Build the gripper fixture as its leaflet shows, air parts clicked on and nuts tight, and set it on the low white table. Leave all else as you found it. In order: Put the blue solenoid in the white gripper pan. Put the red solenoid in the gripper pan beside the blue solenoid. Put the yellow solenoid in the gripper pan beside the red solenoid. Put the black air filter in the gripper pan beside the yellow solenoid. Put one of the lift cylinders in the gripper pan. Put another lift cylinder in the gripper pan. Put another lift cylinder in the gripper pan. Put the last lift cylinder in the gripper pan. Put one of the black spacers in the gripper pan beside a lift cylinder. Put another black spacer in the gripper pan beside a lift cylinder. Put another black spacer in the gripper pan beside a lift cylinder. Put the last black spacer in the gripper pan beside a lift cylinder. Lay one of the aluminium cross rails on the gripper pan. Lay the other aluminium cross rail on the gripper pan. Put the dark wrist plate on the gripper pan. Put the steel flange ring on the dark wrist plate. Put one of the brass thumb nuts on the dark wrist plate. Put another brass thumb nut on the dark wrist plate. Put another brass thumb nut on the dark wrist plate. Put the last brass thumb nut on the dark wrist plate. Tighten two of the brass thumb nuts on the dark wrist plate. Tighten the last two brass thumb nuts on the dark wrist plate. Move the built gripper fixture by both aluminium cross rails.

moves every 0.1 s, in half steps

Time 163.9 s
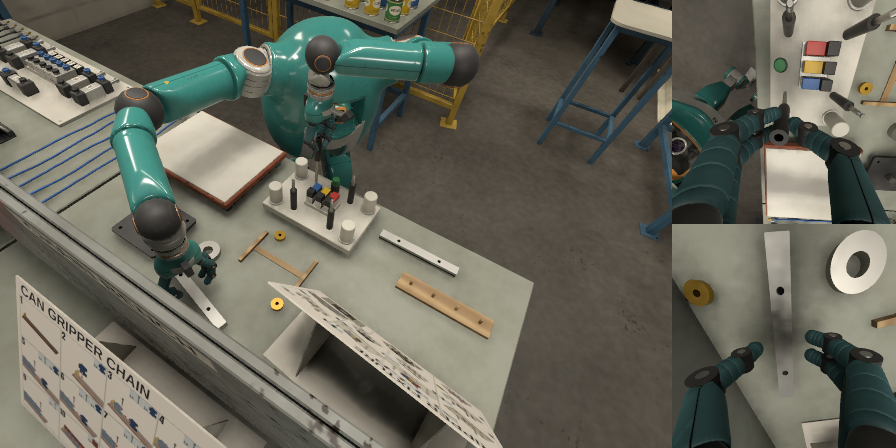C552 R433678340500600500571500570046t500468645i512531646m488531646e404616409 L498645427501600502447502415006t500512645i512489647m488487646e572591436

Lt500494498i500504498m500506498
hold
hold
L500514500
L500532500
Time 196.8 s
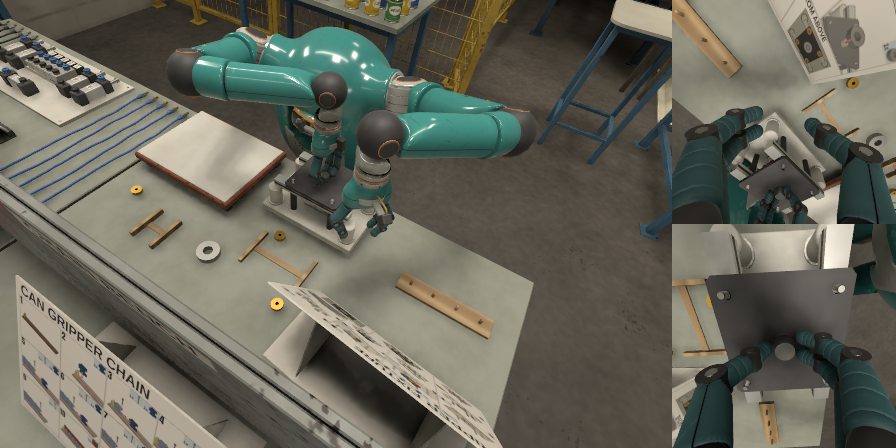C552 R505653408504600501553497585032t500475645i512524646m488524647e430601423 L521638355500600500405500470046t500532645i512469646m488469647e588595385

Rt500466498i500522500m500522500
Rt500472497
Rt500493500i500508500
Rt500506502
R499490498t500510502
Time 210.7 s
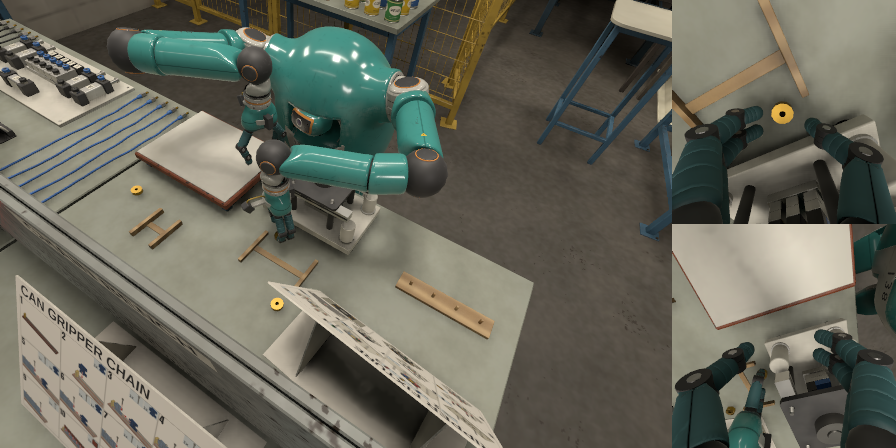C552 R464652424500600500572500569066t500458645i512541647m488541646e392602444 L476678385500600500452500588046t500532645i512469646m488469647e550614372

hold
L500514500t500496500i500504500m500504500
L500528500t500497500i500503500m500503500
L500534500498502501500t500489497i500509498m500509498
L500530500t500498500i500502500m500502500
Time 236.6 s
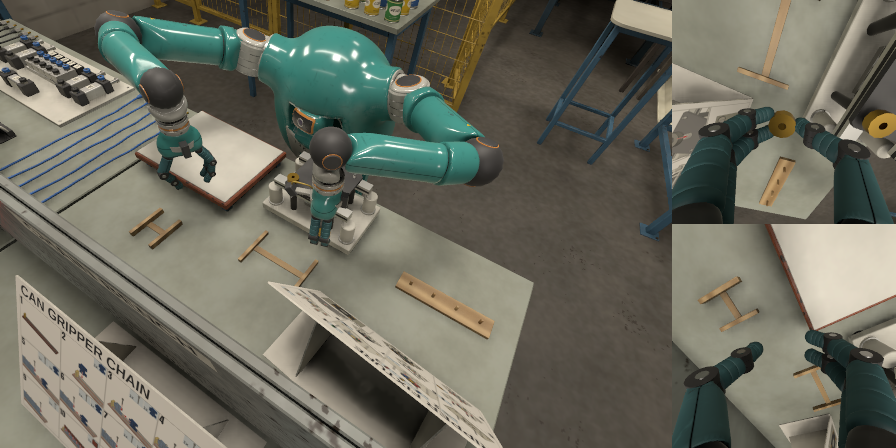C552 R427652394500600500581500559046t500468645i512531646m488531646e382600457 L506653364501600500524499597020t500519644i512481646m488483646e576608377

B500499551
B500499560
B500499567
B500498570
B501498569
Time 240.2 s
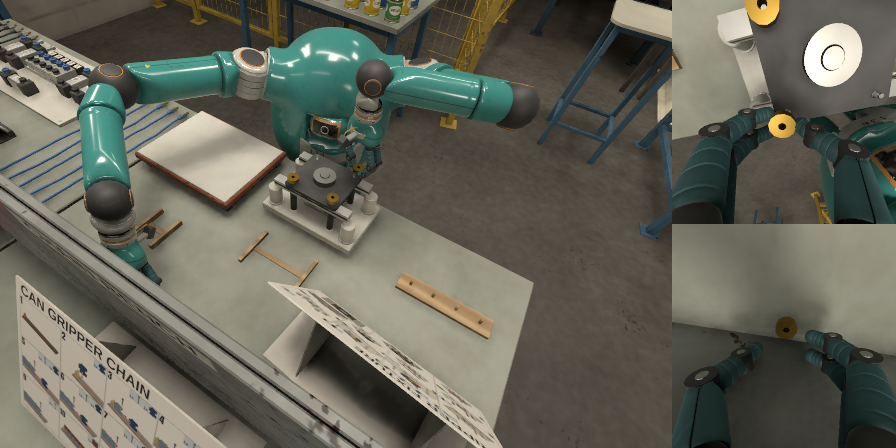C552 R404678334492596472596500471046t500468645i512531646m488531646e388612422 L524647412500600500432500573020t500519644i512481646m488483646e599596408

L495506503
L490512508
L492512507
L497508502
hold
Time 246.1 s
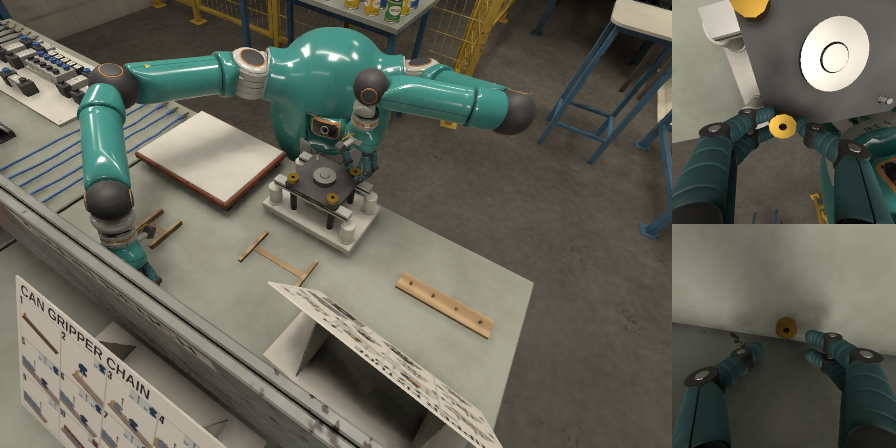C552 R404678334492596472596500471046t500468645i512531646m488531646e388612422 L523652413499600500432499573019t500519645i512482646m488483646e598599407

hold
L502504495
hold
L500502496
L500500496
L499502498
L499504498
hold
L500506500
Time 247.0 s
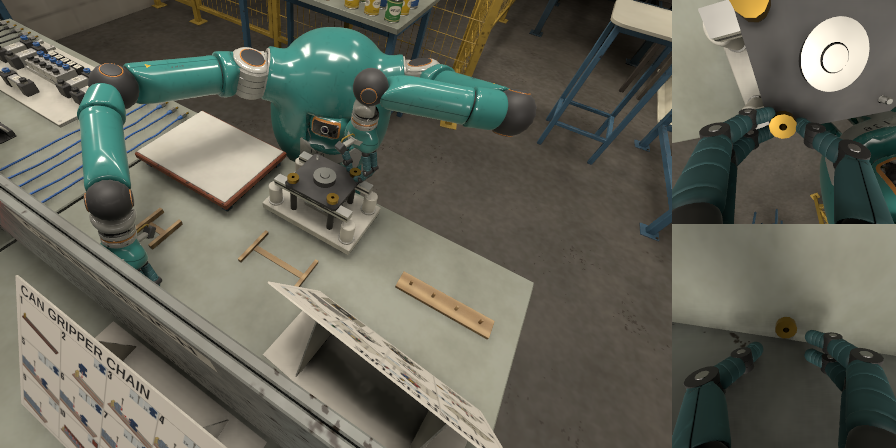C552 R404678334492596472596500471046t500468645i512531646m488531646e388612422 L523652412499600500432499573019t500519645i512482646m488483646e598599406

hold
L496504497
L495502498
hold
L494500501
L496500500
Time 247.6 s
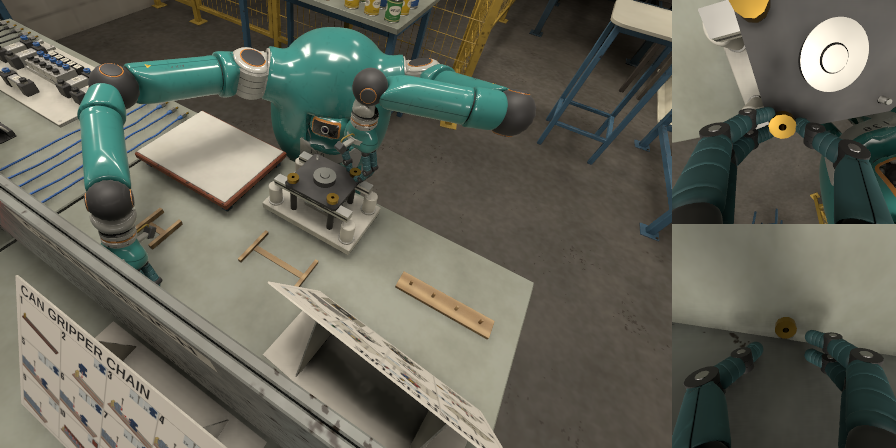C552 R404678334492596472596500471046t500468645i512531646m488531646e388612422 L523652413500600500432500573019t500519645i512482646m488483646e597599406

L498502501
L500504500
hold
L498506501
hold
L495502503
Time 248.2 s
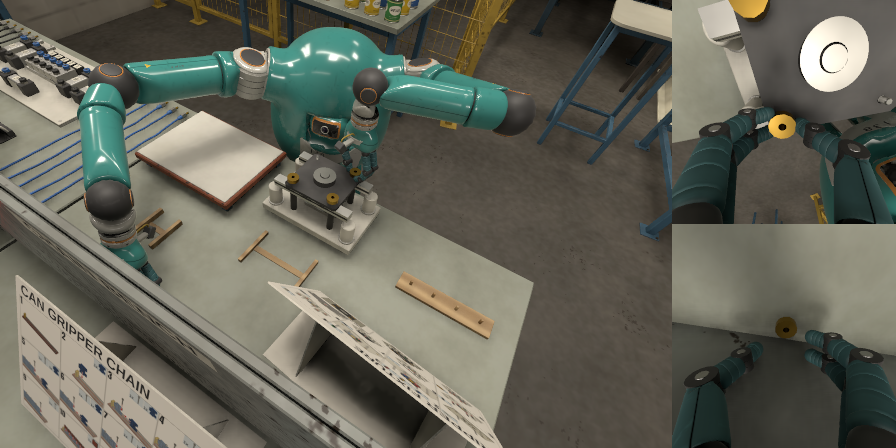C552 R404678334492596472596500471046t500468645i512531646m488531646e387612422 L523652413500600500432500573019t500519645i512482646m488483646e598599406

L496502505
L497502506m500514495
L498500505
L499500503
L498502501
L498504501
L498506501
hold
L499506503
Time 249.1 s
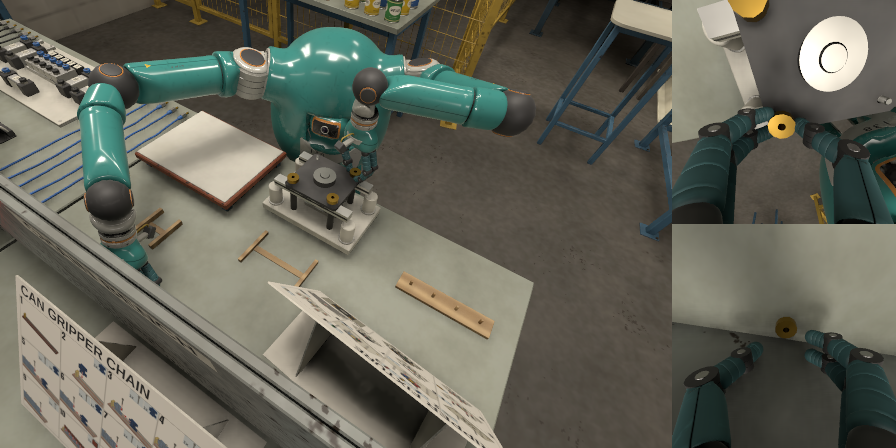C552 R404678334492596472596500471046t500468645i512531646m488531646e388612422 L523652413500600500432500573019t500518644i512481646m488482646e597599406

L501504506
L501502506
hold
L506500506
L502500503
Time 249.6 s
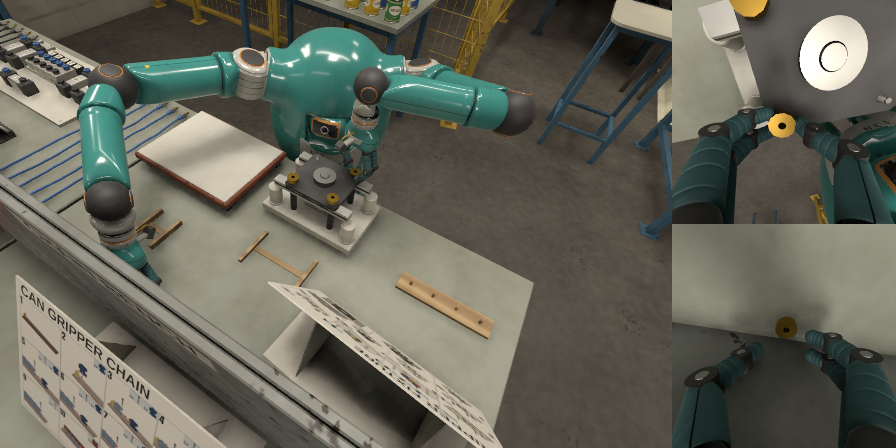C552 R404678334492596472596500471046t500468645i512531646m488531646e387612422 L523652413499600500432500573019t500518644i512481646m488483646e598599406

L499502503
L500504504
L501506502
L501508502
L502506503
L505504504
L505502502
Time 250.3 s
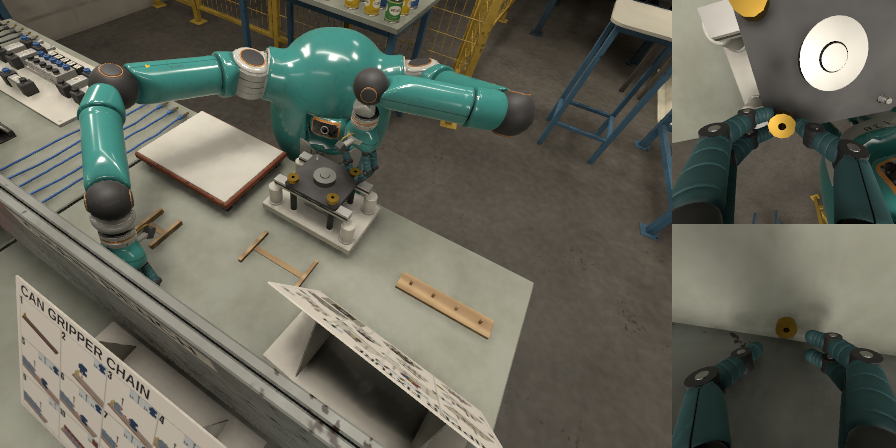C552 R404678334492596472596500471046t500468645i512531646m488531646e388612422 L523652413499600500432500573019t500518644i512481646m488483646e598599406

L503504501
hold
L503506501
L503508501
hold
L504504500
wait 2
L502506499
hold
L502508499
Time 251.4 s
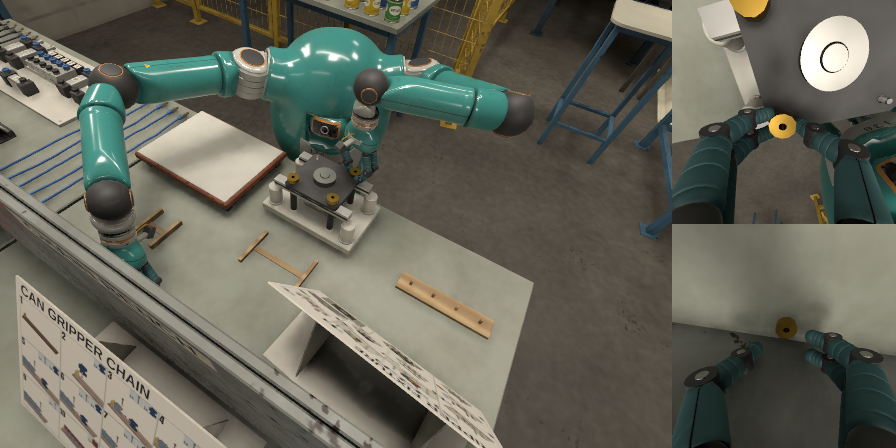C552 R404678334492596472596500471046t500468645i512531646m488531646e388612422 L523652413499600500432499573019t500519645i512482646m488483646e598599406

L503506498
L505504497
L503504498
L502504499
L502506499
hold
L502508499
L501506497
L503504496
Li500513496m500512495
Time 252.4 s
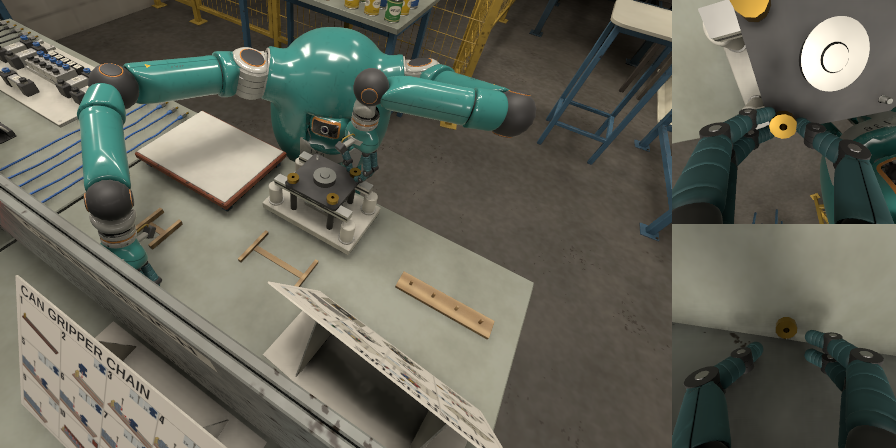C552 R404678334492596472596500471046t500468645i512531646m488531646e388612422 L523652412499600500432499573019t500519645i512482646m488484645e598599406

L502504499
L502506499
hold
L502508499
L501506497
L500504496
L501504497
L502504499
L502506499
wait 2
L499506498
L497504495
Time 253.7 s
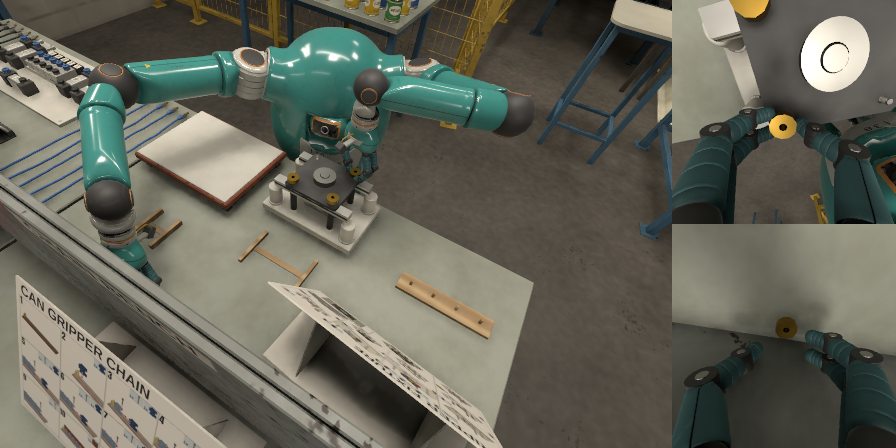C552 R404678334492596472596500471046t500468645i512531646m488531646e387612422 L523652412499600500432499573019t500519645i512482646m488483645e598599406

hold
L494502494
L496500497
L500502500
L500504500
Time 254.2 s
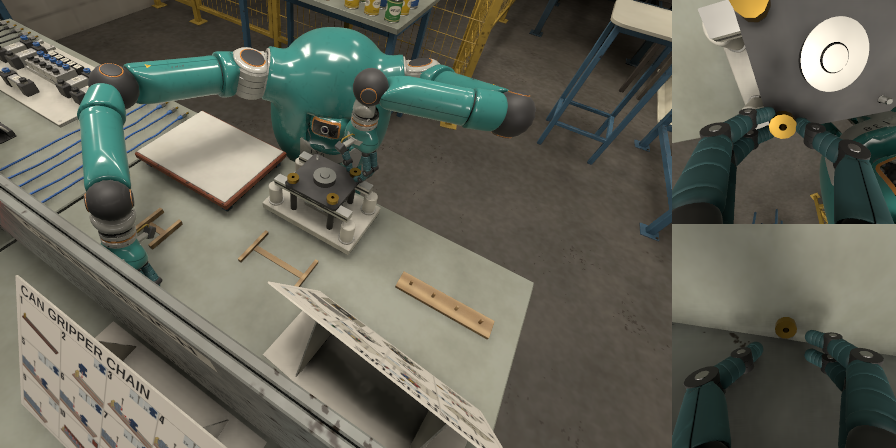C552 R404678334492596472596500471046t500468645i512531646m488531646e388612422 L523652412499600500432499573019t500519645i512482646m488483645e598599406

hold
L500506500
L497506499
L496502500
L493502499
L492502498
L494500501
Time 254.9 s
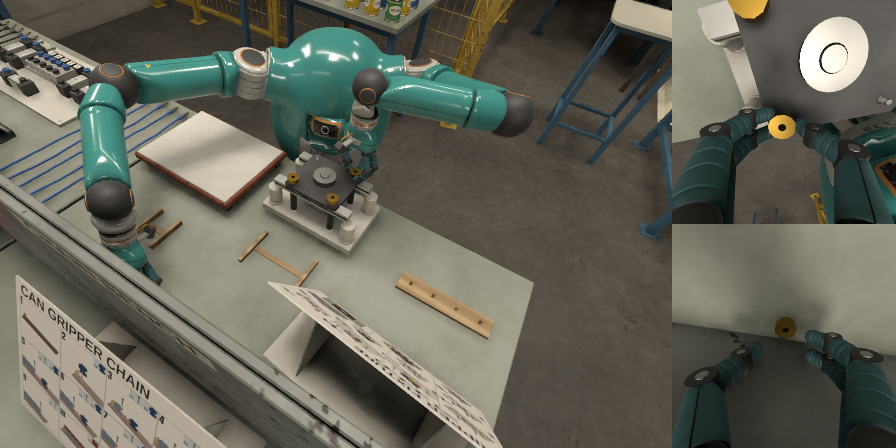C552 R404678334492596472596500471046t500468645i512531646m488531646e388612422 L523652413500600500432500573019t500519644i512482646m488482645e597599406

L497500504
L499504503
hold
L498504501
L498506501
L497504504
L496502505
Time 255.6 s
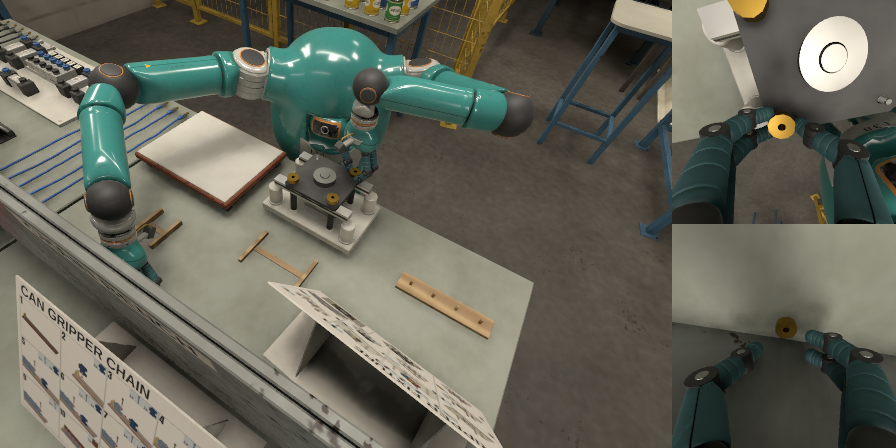C552 R404678334492596472596500471046t500468645i512531646m488531646e387612422 L523652413499600500432500573019t500518644i512481646m488482645e597599406

L497504502
L500504500i500516495
L500506500
hold
L500508500
hold
L499504503
hold
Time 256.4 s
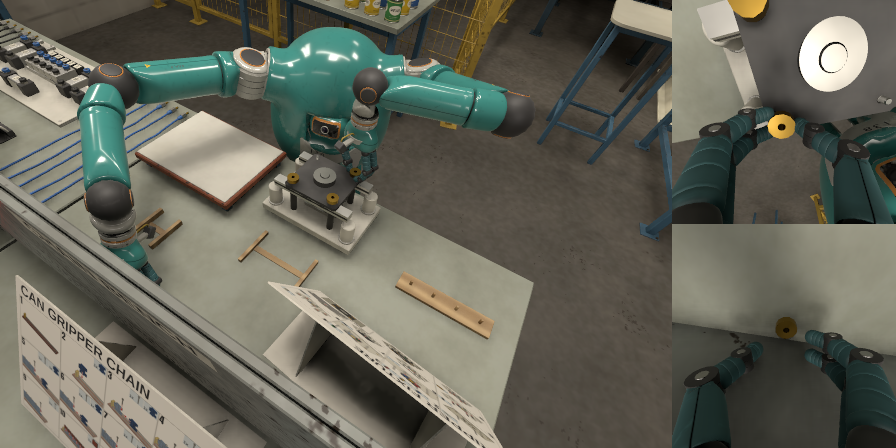C552 R404678334492596472596500471046t500468645i512531646m488531646e387612422 L523652413499600500432500573019t500518644i512481646m488482645e598600406

hold
R500500500 L501504502
L501506502
hold
L500504504
L501502506
L500504509
L500502509
L502500508
L502502503
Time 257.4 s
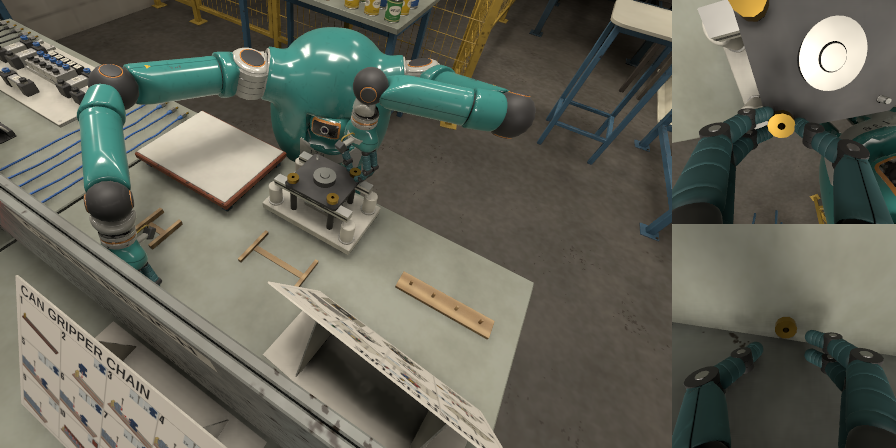C552 R404678334492596472596500471046t500468645i512531646m488531646e388612422 L523652413499600500432500573019t500518644i512481647m488482645e598599406

L504504503
L504506503
hold
L502506503i500516494m500513496
L503506505
L506504506
hold
L502504503
L501506502
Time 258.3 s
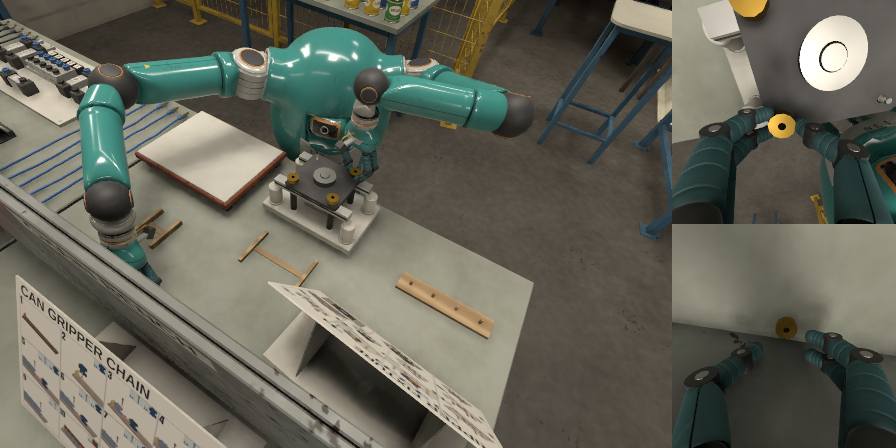C552 R404678334492596472596500471046t500468645i512531646m488531646e388612422 L523652413499600500432500573019t500518644i512481646m488482646e598600406

hold
hold
L504504503503500498500
L504502503503508498500
L502502503502548499500
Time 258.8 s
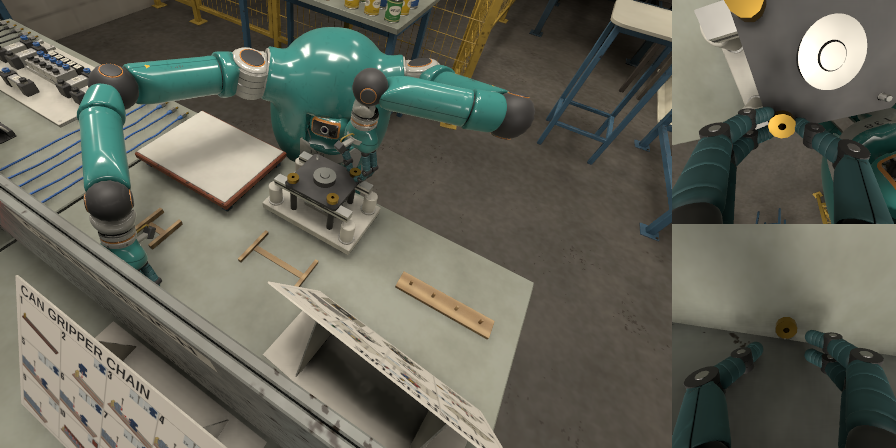C552 R404678334492596472596500471046t500468645i512531646m488531646e388612422 L523652413500600501437499578019t500518644i512481646m488483646e598600406

L502502503502592499500
L504502503502612499500e491522491
L502502503500616500500
L502502503500618500500
L503502501500616500500
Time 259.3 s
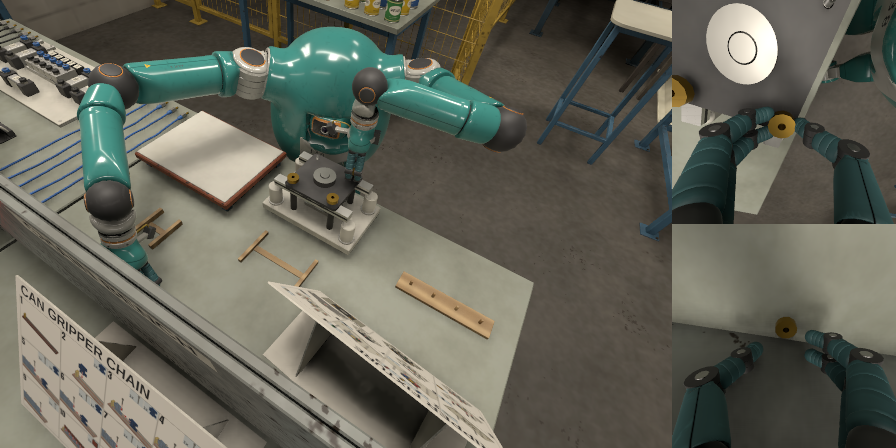C552 R404678334492596472596500471046t500468645i512531646m488531646e388611422 L523652413501600500536500593019t500518644i512481646m488482646e596607403

L501502502502616499500e496506497
L501502502499608498500e501492502
L501502502500568500500
hold
hold
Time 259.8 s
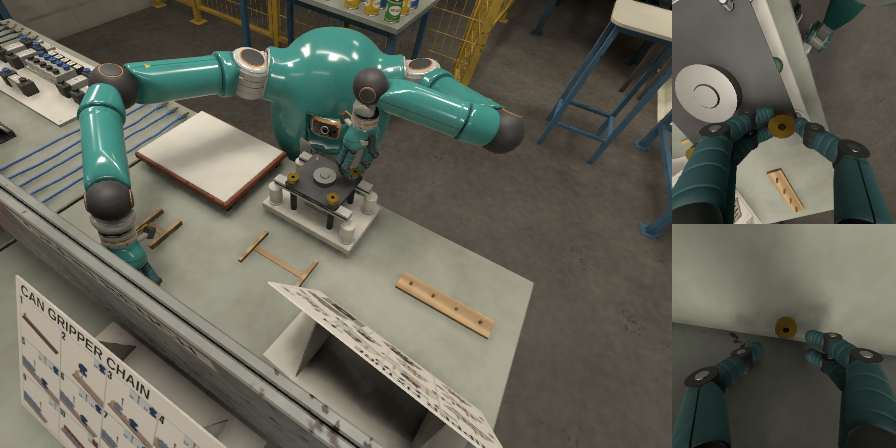C552 R404678334492596472596500471046t500468645i512531646m488531646e388611422 L524652413501600499584500554019t500518644i512481646m488482646e596608403

hold
L500500500500500500500
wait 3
R502516499t500504500i500495500m500496500 Lt500490497i500510497m500507498
R502532499 Lt500498500i500502500m500501500
R500538500i500496500 Lt500501500i500499500m500499500
R499532498498500501500t500504500i500497500m500497500 Lt500502500i500497500m500497500
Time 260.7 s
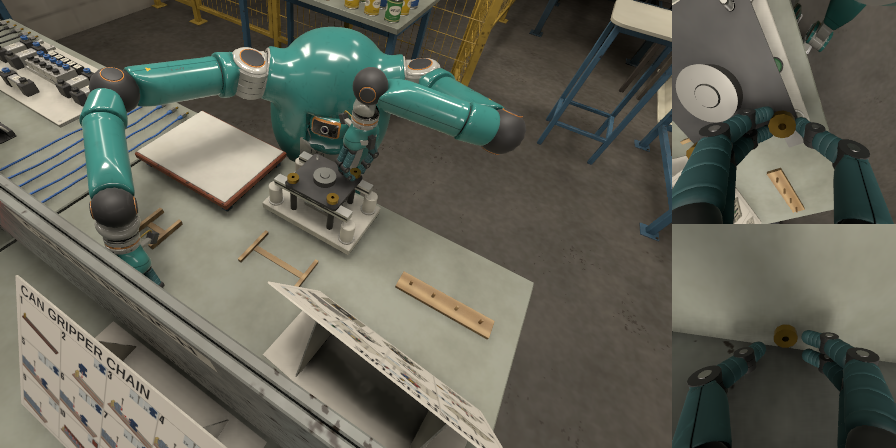C552 R404683334492596472596500471039t500471645i512527646m488528646e388613421 L524652413501600499584500554022t500520645i512480647m488481646e596608403

R500524500t500501500i500499500m500499500 Lt500503500i500497500m500496500
R502514499t500505499i500496499m500497500 Lt500506500i500494500m500494500
R500506500t500499500i500501500m500500501 Lt500507500i500494500m500493500
Lt500505500i500496500m500495500
hold
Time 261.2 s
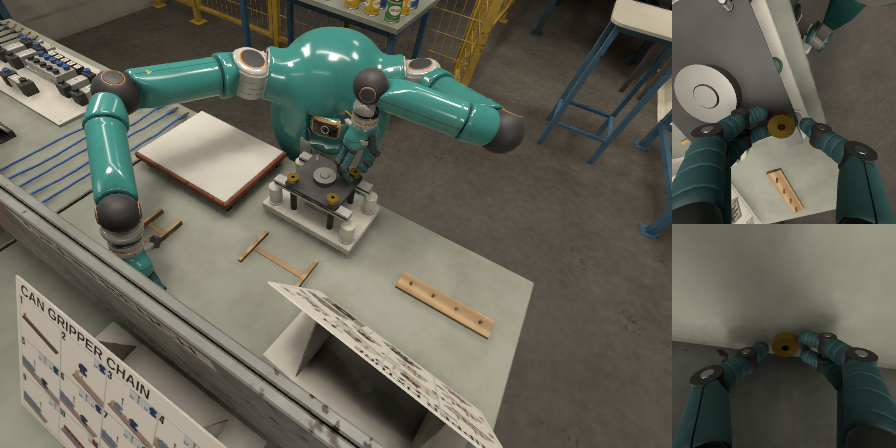C552 R404686334492595471596500471035t500474645i512525646m488526647e388615421 L524652413501600499584500554036t500527645i512474647m488474646e596608403

Ri500502502
Rt500503501i500498502m500495500 L500498500t500502500i500498500m500499500
R500506500503498501500t500511501i500490501m500487500 L500484500500498500500
R500510500t500511500i500489500 L503468498499492498500i500499500
Rt500504500i500497500m500498500 L517456489501480497500e516460516
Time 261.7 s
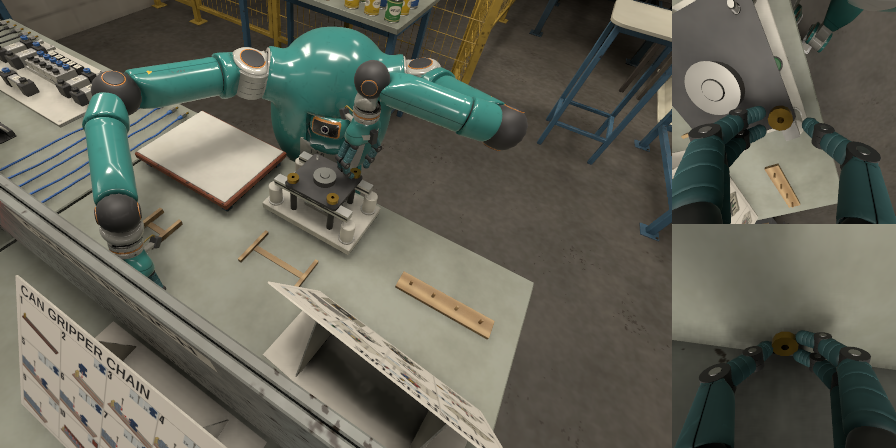C552 R405686333492596471596499472022t500480646i512521647m488517647e388615421 L525647413501600499581499558040t500529645i512472647m488473646e596606404

Rt500506497i500494498m500496498 L535448476502466499500e540448531
Rt500513494i500489496m500491495 L560456460500452500500e563462543
Rt500519492i500483495m500485494 L582468446500444500500e577482549
L591480438500442500500e575498548
R495506503 L593488437500442500500e568502549
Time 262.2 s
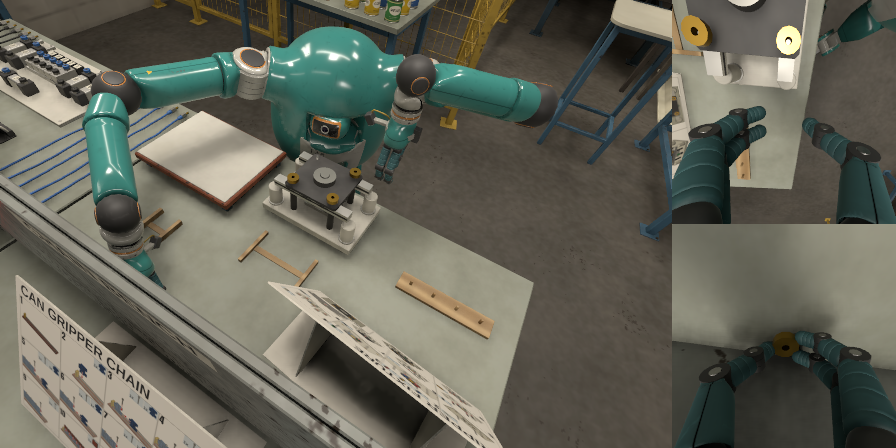C552 R405686333492596471596499472019t500482645i512520646m488516646e388615421 L544638400501600501545499589040t500529645i512472647m488473646e613598415

R495494503 L589494442499446498500
R498480505501498502500 L585496446499450498500
R516466512499492503500t500514494i500486495m500489496 L571500454499456498500
R535460526501484502500t500511496i500489497m500492498 L559508463499464498500
R551456538500478500500 L541518475499474498500
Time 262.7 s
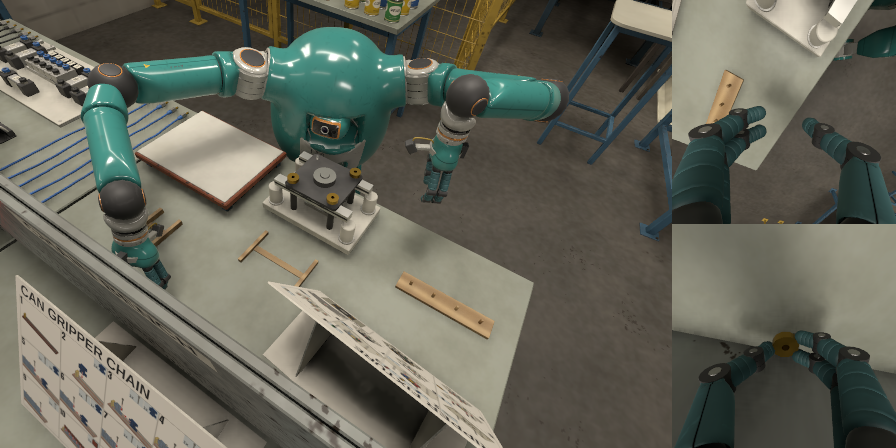C552 R409679338493596471598501480020t500482645i512520647m488517646e386612423 L564638387501600501505499600040t500529645i512472647m488473646e624601424

R565454547500474500500 L524524485499482498500
R571454554502472499500t500512495i500487495m500490496 L508520493500490500500
R575452557502470499500t500514494i500486495m500489496 L502512499
R576450559502470499500t500516493i500484494m500488495 L500506500
R578452558500470500500t500517493m500487495e497476515
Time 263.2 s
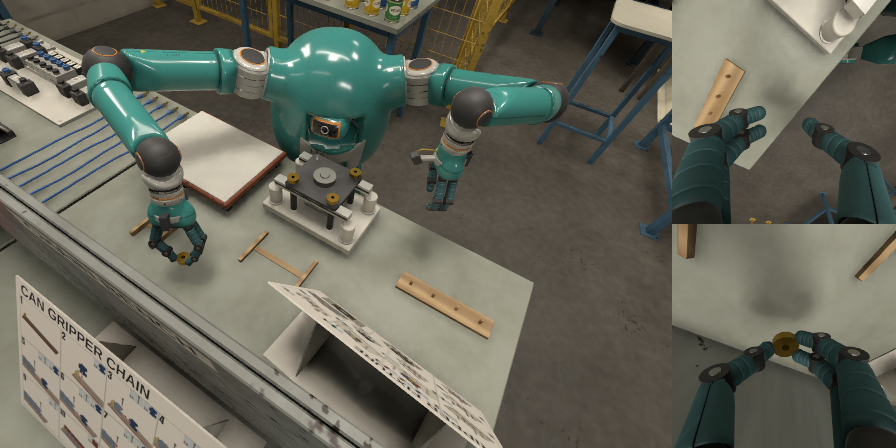C552 R430665353501595470600501508019t500482645i512520646m488516646e383607430 L566642386501600501498499600040t500529645i512472647m488473646e626602426

R574456555500470500500e500476512
R567460550502472499500
R558464543502476499500
R550470536502482499500t500514494i500486495m500490496
R539476529502486499500t500516494i500485495m500488496
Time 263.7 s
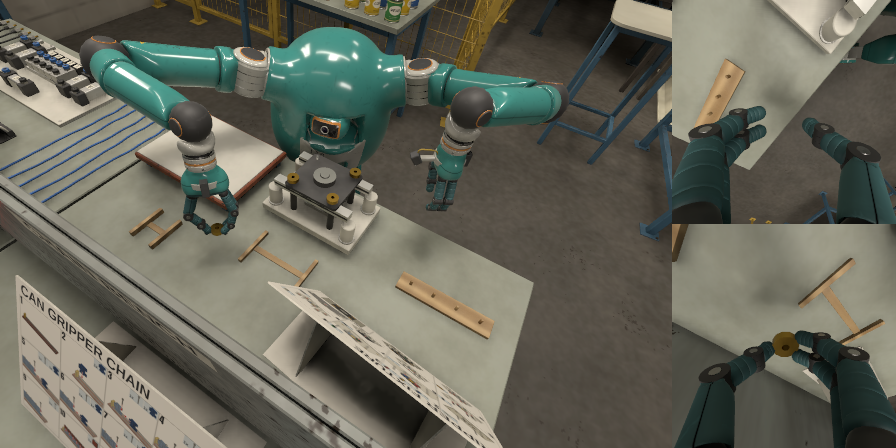C552 R446655365508595471596501530019t500482645i512520646m488516646e384602431 L566642386501600501498499600040t500529645i512472647m488473646e626602426

R528482521502490499500t500517493i500484494
R518488513t500514494i500486495m500490496
R510494506t500511496i500488496m500492497
R504498503
hold
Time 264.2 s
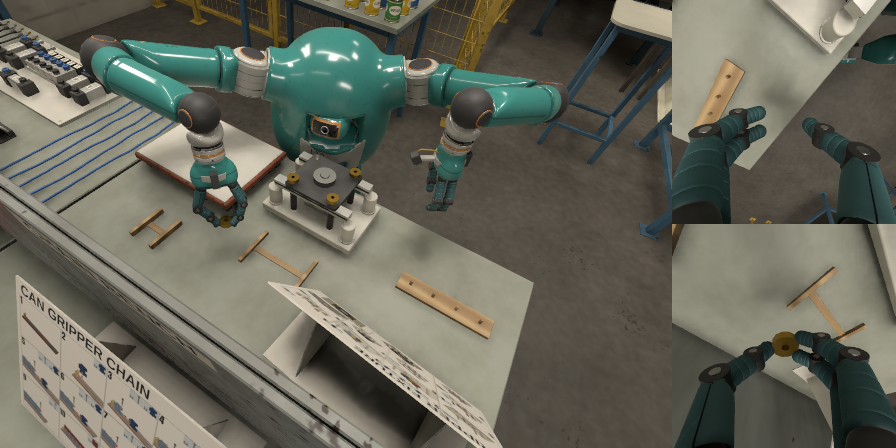C552 R450653368509596472595500533020t500481645i512520646m488516646e385601430 L566642386501600501498499600040t500529645i512472647m488473646e626602426

hold
hold
B497500496
B489499483
B478498465
B468498450
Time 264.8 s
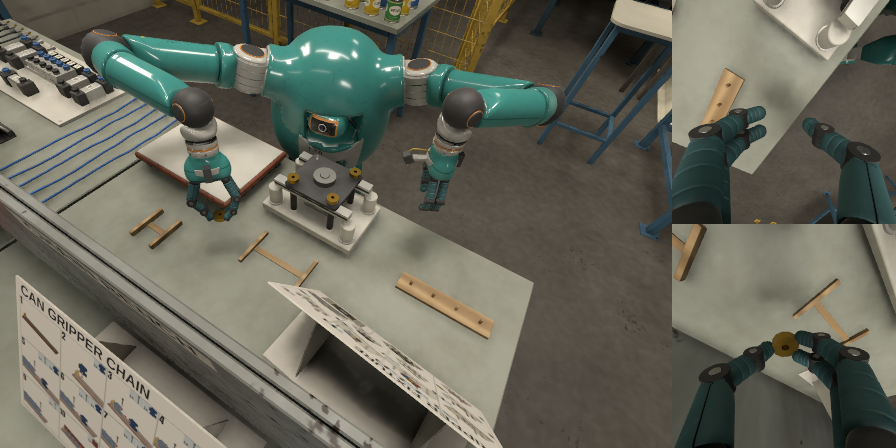C552 R443654375508596472596500527020t500481645i512520646m488516646e381601441 L560643386501600501504499600040t500529645i512472647m488473646e622602424

L498496508497500499500 B461498440
B459498437
B460499439
B467499449
B477499463
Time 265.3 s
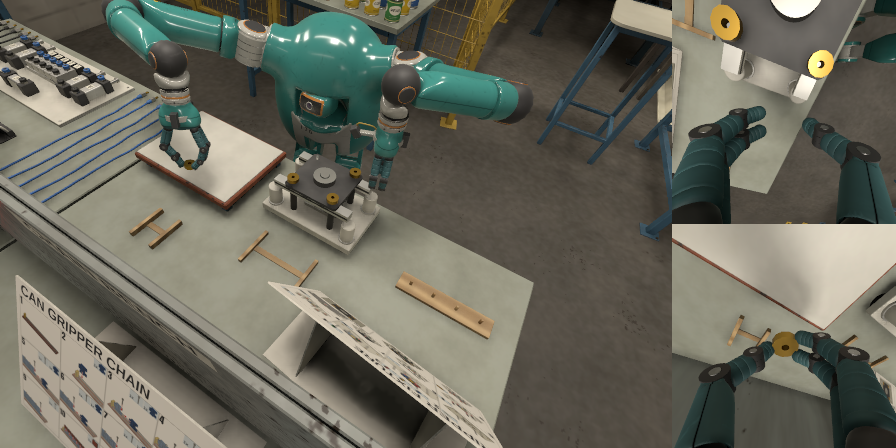C552 R418653415502595470600500505020t500481645i512520646m488516646e372601492 L534642400501600500526500597040t500529645i512472647m488473646e603602422

R502502495501500502500 B488499481
hold
hold
hold
hold
